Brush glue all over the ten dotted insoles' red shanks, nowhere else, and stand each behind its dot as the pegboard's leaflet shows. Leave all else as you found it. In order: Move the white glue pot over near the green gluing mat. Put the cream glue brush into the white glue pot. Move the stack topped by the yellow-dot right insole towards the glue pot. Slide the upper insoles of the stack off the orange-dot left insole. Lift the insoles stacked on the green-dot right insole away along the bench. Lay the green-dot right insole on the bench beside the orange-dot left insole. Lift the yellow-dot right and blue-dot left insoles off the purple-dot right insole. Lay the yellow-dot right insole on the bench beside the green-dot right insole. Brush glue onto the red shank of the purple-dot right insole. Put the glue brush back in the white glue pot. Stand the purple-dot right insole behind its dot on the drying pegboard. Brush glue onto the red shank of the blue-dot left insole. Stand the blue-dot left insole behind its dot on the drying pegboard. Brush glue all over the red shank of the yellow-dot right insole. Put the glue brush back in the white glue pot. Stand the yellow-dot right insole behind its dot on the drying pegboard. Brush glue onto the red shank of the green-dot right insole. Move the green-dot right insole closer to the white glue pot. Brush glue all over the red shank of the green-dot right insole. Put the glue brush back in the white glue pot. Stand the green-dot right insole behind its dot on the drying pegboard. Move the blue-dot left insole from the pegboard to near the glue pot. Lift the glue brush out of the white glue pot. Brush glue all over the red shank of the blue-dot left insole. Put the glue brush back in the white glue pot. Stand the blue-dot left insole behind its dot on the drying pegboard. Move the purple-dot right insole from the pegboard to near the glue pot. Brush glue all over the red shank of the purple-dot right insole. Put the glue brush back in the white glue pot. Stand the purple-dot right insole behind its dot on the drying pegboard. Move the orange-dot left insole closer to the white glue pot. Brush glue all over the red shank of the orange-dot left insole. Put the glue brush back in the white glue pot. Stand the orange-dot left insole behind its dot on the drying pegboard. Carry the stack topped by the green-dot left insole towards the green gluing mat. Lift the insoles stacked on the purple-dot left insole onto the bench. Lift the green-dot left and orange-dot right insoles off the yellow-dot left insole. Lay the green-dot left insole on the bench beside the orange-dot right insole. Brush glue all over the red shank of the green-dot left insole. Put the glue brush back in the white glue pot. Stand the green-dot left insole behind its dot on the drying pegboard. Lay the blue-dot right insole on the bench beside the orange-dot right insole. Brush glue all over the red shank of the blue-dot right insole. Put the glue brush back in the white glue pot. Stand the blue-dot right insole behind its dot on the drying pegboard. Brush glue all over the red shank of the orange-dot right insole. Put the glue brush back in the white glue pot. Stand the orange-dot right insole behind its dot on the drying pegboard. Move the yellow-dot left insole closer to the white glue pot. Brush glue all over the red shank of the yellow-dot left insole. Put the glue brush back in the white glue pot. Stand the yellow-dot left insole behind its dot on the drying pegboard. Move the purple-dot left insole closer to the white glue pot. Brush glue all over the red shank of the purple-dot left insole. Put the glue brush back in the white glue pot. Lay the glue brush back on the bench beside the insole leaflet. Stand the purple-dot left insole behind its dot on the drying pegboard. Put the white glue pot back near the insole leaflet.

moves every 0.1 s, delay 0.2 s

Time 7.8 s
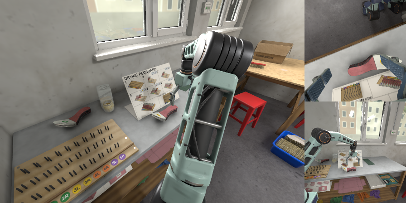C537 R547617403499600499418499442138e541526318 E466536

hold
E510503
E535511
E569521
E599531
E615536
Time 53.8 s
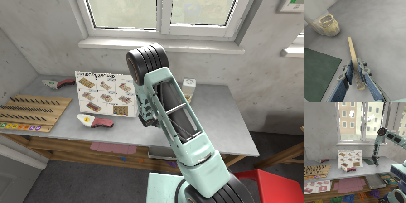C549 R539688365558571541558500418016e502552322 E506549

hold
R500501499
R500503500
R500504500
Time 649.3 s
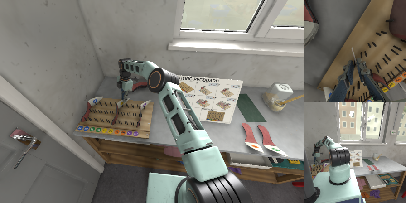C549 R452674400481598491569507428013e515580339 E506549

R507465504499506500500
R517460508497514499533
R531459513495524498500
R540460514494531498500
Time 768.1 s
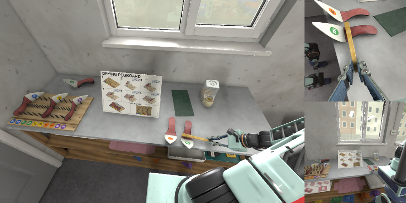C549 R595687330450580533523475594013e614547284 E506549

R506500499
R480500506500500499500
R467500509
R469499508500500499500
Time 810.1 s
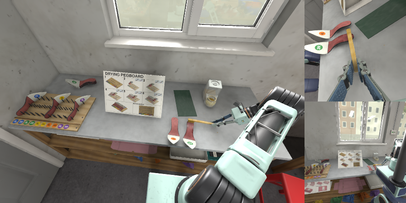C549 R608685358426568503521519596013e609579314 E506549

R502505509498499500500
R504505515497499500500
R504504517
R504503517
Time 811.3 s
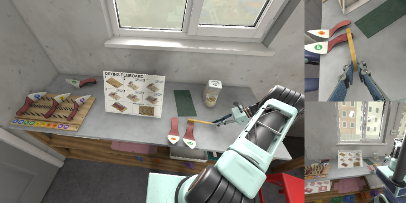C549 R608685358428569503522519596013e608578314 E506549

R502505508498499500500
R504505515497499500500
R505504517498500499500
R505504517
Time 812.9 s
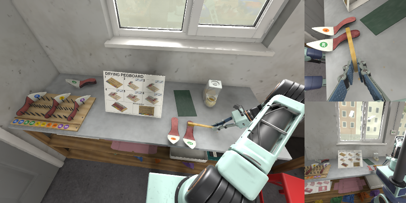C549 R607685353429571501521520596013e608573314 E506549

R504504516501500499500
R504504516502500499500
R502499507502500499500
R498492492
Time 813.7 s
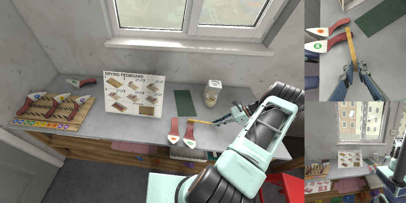C549 R608685358431572501521519596013e607575315 E506549

R503504508498499500500
R504505516497499500500
R504504518
R504504516499500499500
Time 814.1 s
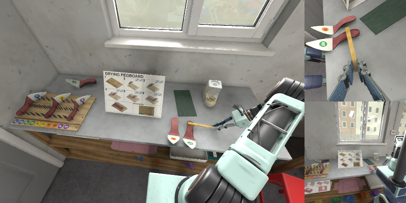C549 R607685353431572500521520596013e607572314 E506549

R505503516501501499500
R505504517503501499500
R499498503504500499500
R491488480505500498500
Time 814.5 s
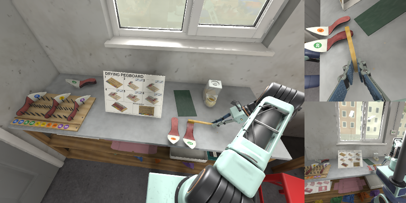C549 R609686360431572498521522595013e606579317 E506549

R487485462509500497500
R487490453514500497500
R490496464512500498500
R495498483506499499500
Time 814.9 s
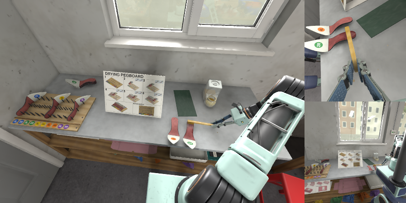C549 R606683354434575506522512597013e607566312 E506549

hold
hold
hold
hold
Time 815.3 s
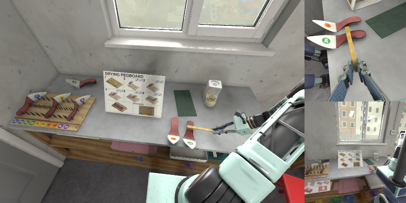C549 R604682345435575514521500598013e608557304 E506549

R499503494509501498500
R498506489517501496500
R499505488514501496500
R499504492508501498500
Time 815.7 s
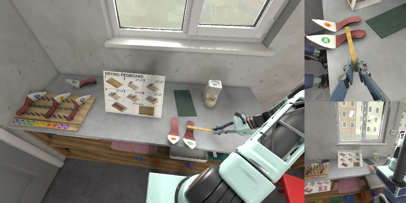C549 R604682344435575515521498598013e610557302 E506549

R495505490506500498500
R493505484506500497500
R491504482506500497500
R490505482505500498500
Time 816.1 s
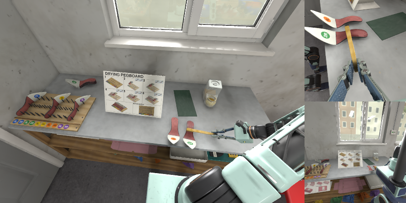C549 R603685340439573530522479595013e614555293 E506549

R489505482499500501500
R492503485492500502500
R501495502493500501500
R511488522497500501500
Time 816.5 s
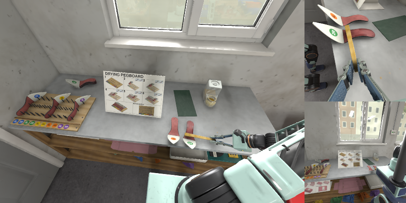C549 R599687332442573536522471593013e617553287 E506549

R516489531496499501500
R514495531495499501500
R507501516498500500500
R500504499503501499500
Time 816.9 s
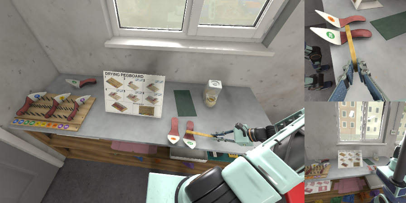C549 R601684338440575529522481596013e612552294 E506549

R496504486507501498500
R493504482508501497500
R491505482507500498500
R490506482504500498500
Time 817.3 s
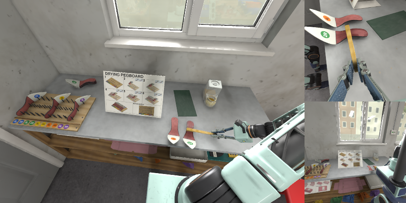C549 R602685339441575531522478595013e613553294 E506549

R490505482498500500500
R491502485492500501500
R500495503493500502500
R511488522
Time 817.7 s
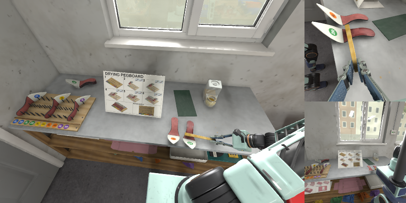C549 R598687331443574535522473594013e616552287 E506549

R517489531497499501500
R514495530496500501500
R507501515498500500500
R500504498502500499500
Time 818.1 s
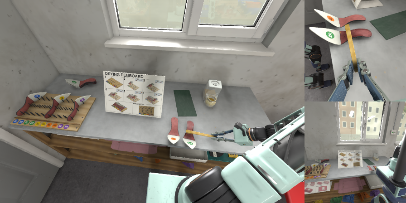C549 R601684338441576529522480596013e612551294 E506549

R495504487506501498500
R493504483508501497500
R491505482507500497500
R490506482505500498500
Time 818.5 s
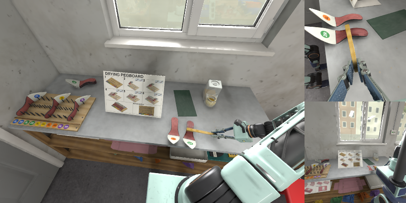C549 R602685339442576530522479595013e612552294 E506549

R489505483498500500500
R492503485492500502500
R507498495
R525493505500500500500
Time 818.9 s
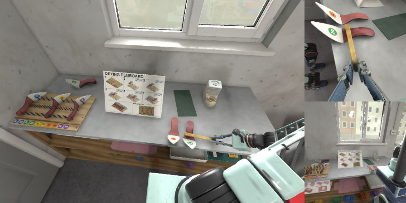C549 R598687331445576535522473594013e615551287 E506549

R531493510504500499500
R527496511506500498500
R515500506505500498500
R503504497
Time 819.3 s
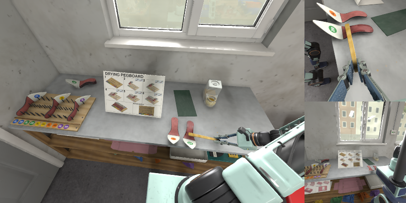C549 R606685332444576533522475594013e615551289 E506549

R498506489502501499500
R499506485500501499500
R501504483495500500500
R502501485491500502500
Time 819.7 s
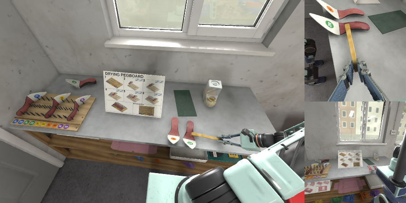C549 R609686332446576536521470593013e617553286 E506549

R501496500494500501500
R499492515500499500500
R499493521504500499500
R499497518506500499500
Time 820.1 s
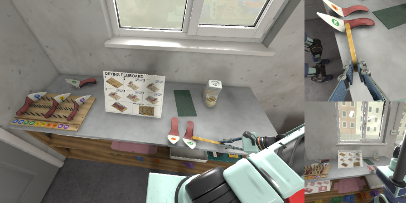C549 R610687327445578531522477595013e616552288 E506549

R499501508505500498500
R500504497503501498500
R500505489
R500505484500500500500
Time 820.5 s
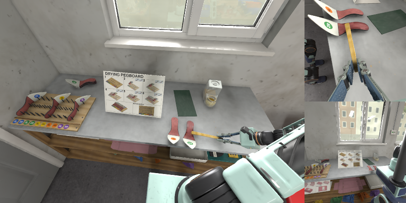C549 R609685334447577536521471593013e615552288 E506549

R501504483495500501500
R502501486491500502500
R501496500
R499492515500500500500
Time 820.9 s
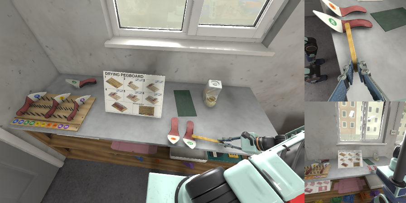C549 R609687328447577535522472594013e616552285 E506549

R498493520504500499500
R499497518506500498500
R500501508505500498500
R500504497503500499500
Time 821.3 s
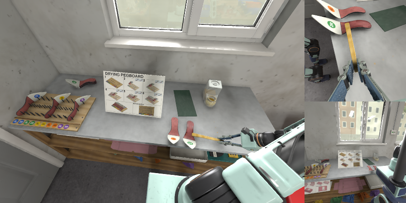C549 R609685330447578532522476595013e614550289 E506549

R499505489
R500505484500501499500
R502504483495501500500
R503501486491500502500
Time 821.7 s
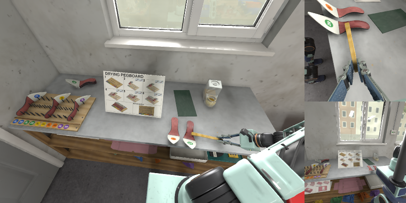C549 R609686331448577537521470593013e616551286 E506549

R501496501494499501500
R498492515500499500500
R498493520504500499500
R499497518506500498500
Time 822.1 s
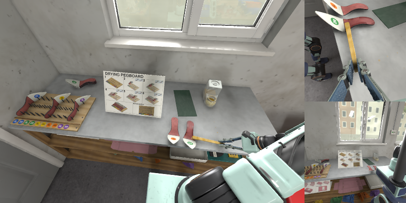C549 R610686327448579531522477595013e614550288 E506549

R500501508505500498500
R500504497503501499500
R500506489
R500505484500500500500
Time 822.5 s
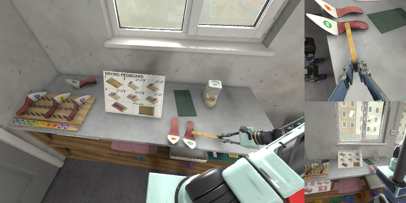C549 R609685333450579536521471593013e614550288 E506549

R501503482495500500500
R503501485491500501500
R495497500
R488492517498500501500
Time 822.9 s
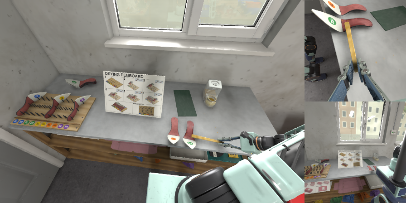C549 R609687328450579535522472594013e615550285 E506549

R491488533493500502500
R498486544487500503500
R501490544485499504500
R503496534487500503500
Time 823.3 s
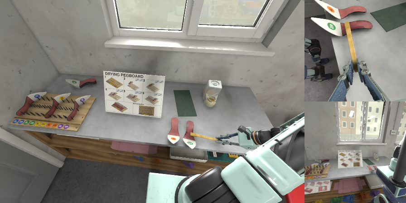C549 R607684333449581528523481596013e610548293 E506549

R503499518493501502500
R501500506
R500500500
hold
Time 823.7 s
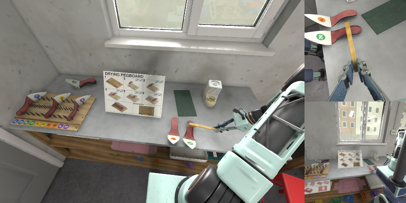C549 R607681347445582512522501598013e603553308 E506549

R502501501498500500500
R510504504490499503500
R516507507482499505500
R512508507486499503500
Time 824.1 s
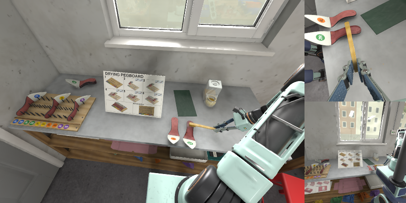C549 R608681348445583512523501597013e603553308 E506549

R505506506494499500500
R501504510498500499500
R500504517498500500500
R500504520498500500500
